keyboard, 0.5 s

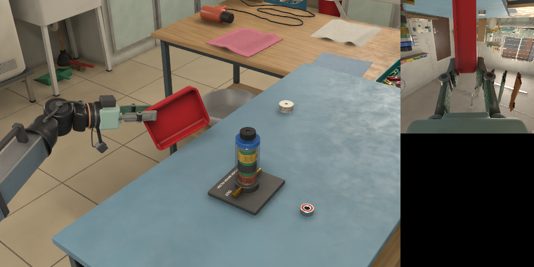R -159 629 1092, 91 19 38, -39 6 92, 29. Base. Camera 788, -2 54 84, 100 4 0

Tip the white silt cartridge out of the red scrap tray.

> d51 r4 w31 i15 q3 j11 x10
